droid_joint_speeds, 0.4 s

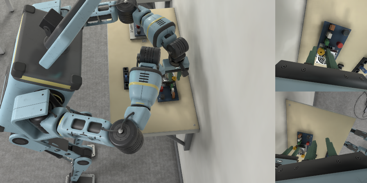R joints 131 31 -83 104 -76 100 139, 467 -113 182, 1 0 -100, -89 -45 -1, 29. L joints 125 7 -98 64 -81 87 -29, 594 22 70, 0 0 -100, -100 -8 0, 29. Torso joints 386. Base. Camera 386 -881 1272, 2 57 -82, 100 -8 -3

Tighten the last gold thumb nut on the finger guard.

[0.00, 0.00, 0.00, 0.00, 0.00, 0.00, 0.00, 0.74, 0.00, 0.00, 0.01, 0.00, -0.01, 0.00, -0.12, 1.00, 0.000, 0.000, 0.000, 0.000]
